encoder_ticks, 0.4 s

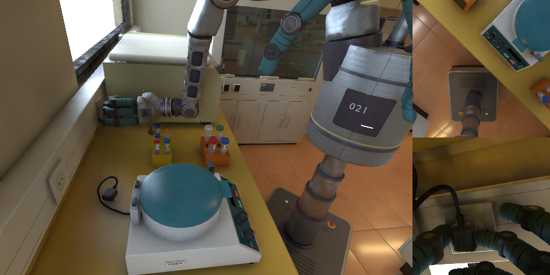R joints 34 79 -28 88 16 -80 -70, 619 -856 153, 60 -79 -11, 80 58 17, 30, tips 0 -56 234, 37 39 234, 0 2 224, -37 -29 185. L joints -33 40 -8 94 -15 56 126, 647 -84 495, 0 0 -100, 0 -100 0, 202, tips 0 120 232, 37 -117 234, 0 -117 234, -37 -117 234. Torso joints 393. Camera 1093 -41 596, -71 -46 -53, -59 80 9
2435,2950,1734,3052,2230,1140,1257,30,0,-56,234,37,39,234,0,2,224,-37,-29,185,1670,2508,1957,3112,1874,2690,3485,202,0,120,232,37,-117,234,0,-117,234,-37,-117,234,393

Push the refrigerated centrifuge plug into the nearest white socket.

2434,2949,1732,3054,2231,1140,1257,16,0,-43,230,37,39,235,0,-5,225,-37,-30,185,1670,2507,1957,3113,1874,2690,3485,202,0,120,232,37,-117,234,0,-117,234,-37,-117,234,393
